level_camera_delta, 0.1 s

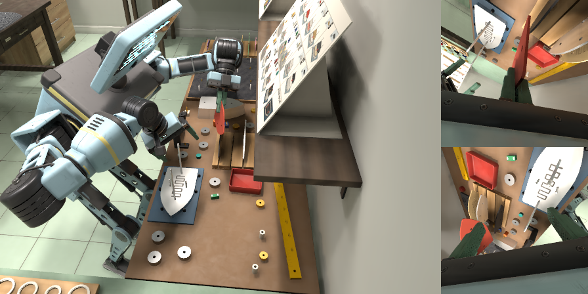R -131 660 780, 37 86 34, -82 48 -31, 108. L -7 654 971, -12 74 -66, 96 25 10, 2. Base. Camera 862, -1 65 76, 100 1 0

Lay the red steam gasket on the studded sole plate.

R501483504504494493500 L471473463497490516498 B500500500
